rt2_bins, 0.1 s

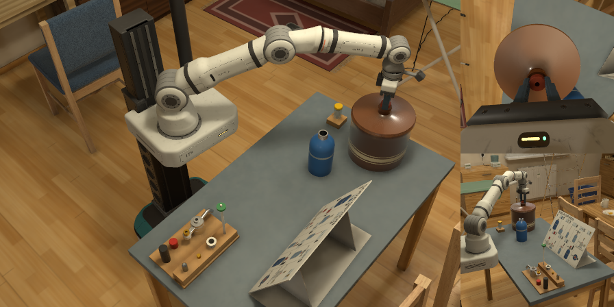R 538 558 255, 1 0 -100, 48 -88 0, 31. Base. Camera 1260 -625 1467, -55 39 -74, 63 77 -6

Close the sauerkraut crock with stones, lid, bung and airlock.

0 128 128 128 128 128 128 255 128 128 128
